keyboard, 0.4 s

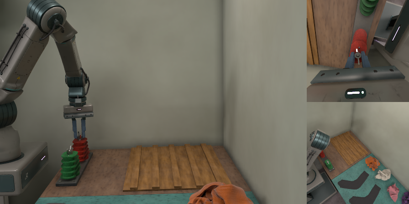R -304 369 1539, -1 100 1, -95 -1 -30, 20. Base. Camera 478, -1 16 99, 100 3 0

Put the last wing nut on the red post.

> e13 z42
